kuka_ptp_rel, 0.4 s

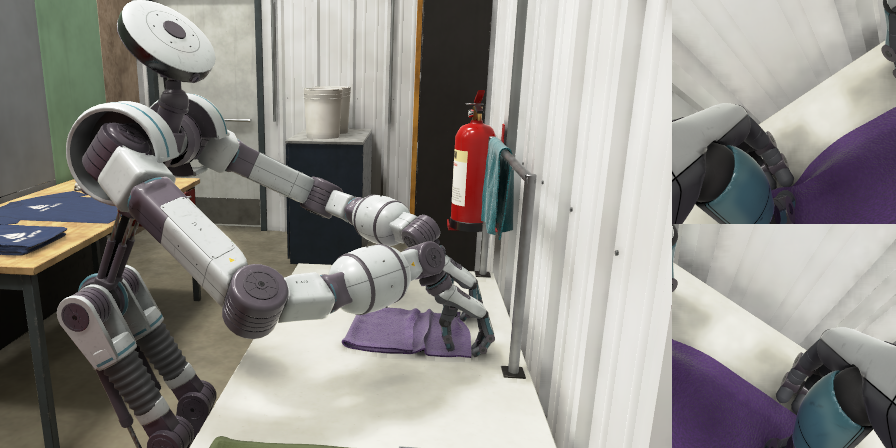R joints 74 26 -62 82 30 -69 49, 856 -73 821, -2 0 -100, 100 2 -2, 40, tips 21 28 153, 30 89 154, 6 88 154. L joints 77 33 -67 84 34 -66 53, 849 130 818, -3 0 -100, -100 -1 3, 9, tips 23 -51 147, 30 -77 151, 6 -84 152. Torso joints 490. Base. Camera 739 -1475 1502, -14 96 -26, 99 15 0

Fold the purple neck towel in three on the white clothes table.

R: PTP_REL {A1 -0.28, A2 0.26, A3 0.18, A4 0.74, A5 0.40, A6 -0.48, A7 0.11}
R: GRIP(28.3)
R: SET_thumb({thumb_x 0.2, thumb_y 4.0, thumb_z -0.1})
R: SET_index({index_x 0.0, index_y -5.7, index_z 0.1})
R: SET_middle({middle_x 0.0, middle_y -6.7, middle_z 0.0})
L: PTP_REL {A1 -0.11, A2 0.23, A3 0.04, A4 0.60, A5 0.30, A6 -0.69, A7 0.01}
L: GRIP(0.0)
L: SET_thumb({thumb_x 0.4, thumb_y -1.0, thumb_z 1.1})
L: SET_index({index_x 0.0, index_y 3.3, index_z -0.1})
L: SET_middle({middle_x 0.3, middle_y 5.3, middle_z 0.1})
